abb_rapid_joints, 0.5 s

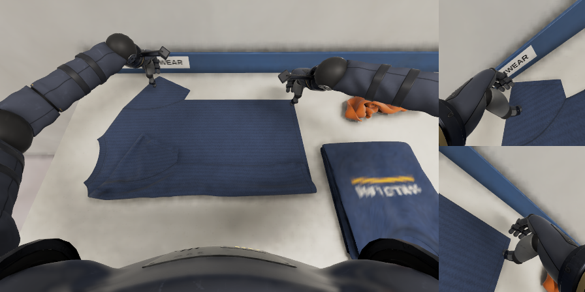R joints 81 52 -100 99 43 -52 67, 610 -248 872, 5 0 -100, 100 0 5, 42, tips 15 19 125, 21 75 125, 4 76 125, -12 76 122, -28 78 109. L joints 63 37 -68 75 43 -57 42, 701 234 873, 5 0 -100, -100 0 -5, 50, tips 15 -15 125, 21 -80 125, 4 -80 125, -12 -80 121, -27 -82 109. Torso joints 692. Base. Head 0 60. Camera 117 0 1386, 50 0 -87, 0 -100 0
T_ROB_R: MoveAbsJ [80.6,51.9,-100.3,98.9,43.1,-51.6,67.2], vmax, fine, tool0;
T_ROB_R: g_MoveTo 41.9;
T_ROB_R: Set_thumb [15.2,18.7,124.6];
T_ROB_R: Set_index [21.0,75.4,125.4];
T_ROB_R: Set_middle [3.7,75.9,125.4];
T_ROB_R: Set_ring [-12.3,75.8,121.8];
T_ROB_R: Set_little [-27.9,77.7,109.4];
T_ROB_L: MoveAbsJ [63.0,36.7,-67.9,74.8,42.9,-57.1,41.8], vmax, fine, tool0;
T_ROB_L: g_MoveTo 50.1;
T_ROB_L: Set_thumb [14.9,-14.6,124.5];
T_ROB_L: Set_index [21.0,-79.5,125.5];
T_ROB_L: Set_middle [4.0,-79.7,125.5];
T_ROB_L: Set_ring [-12.2,-80.3,121.4];
T_ROB_L: Set_little [-27.4,-82.1,109.3];
Set_torso [692.2];
Set_base [0.0,0.0,0.0];
Set_head [0.0,60.2];

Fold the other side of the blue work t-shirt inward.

T_ROB_R: MoveAbsJ [79.9,51.4,-100.3,97.6,42.8,-50.6,67.0], vmax, fine, tool0;
T_ROB_R: g_MoveTo 42.3;
T_ROB_R: Set_thumb [15.3,18.4,124.6];
T_ROB_R: Set_index [21.0,76.1,125.4];
T_ROB_R: Set_middle [3.7,75.8,125.4];
T_ROB_R: Set_ring [-12.3,75.7,121.7];
T_ROB_R: Set_little [-27.8,77.6,109.4];
T_ROB_L: MoveAbsJ [63.0,35.4,-67.9,72.1,43.0,-55.9,40.7], vmax, fine, tool0;
T_ROB_L: g_MoveTo 49.9;
T_ROB_L: Set_thumb [15.1,-14.3,124.6];
T_ROB_L: Set_index [21.0,-79.9,125.5];
T_ROB_L: Set_middle [4.0,-79.8,125.5];
T_ROB_L: Set_ring [-12.2,-80.1,121.4];
Set_base [-0.1,0.0,0.0];
